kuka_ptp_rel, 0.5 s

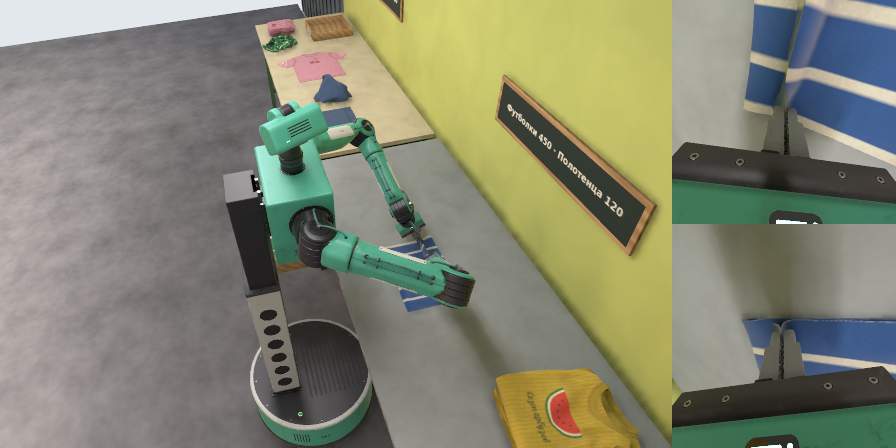R joints 80 33 -125 103 -141 54 7, 561 -170 829, 39 -1 -92, -92 -3 -39, 3. L joints 72 35 -114 104 36 -60 6, 557 149 831, 42 0 -91, -91 -3 -42, 3. Torso joints 760. Base. Camera -40 -1236 2297, 13 73 -68, 97 -23 -6

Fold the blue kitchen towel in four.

R: PTP_REL {A1 1.07, A2 -2.04, A3 1.98, A4 -8.60, A5 28.27, A6 -2.03, A7 -22.13}
R: GRIP(0.0)
L: PTP_REL {A1 3.82, A2 -3.13, A3 -0.38, A4 -8.87, A5 27.83, A6 2.67, A7 -18.08}
L: GRIP(0.0)
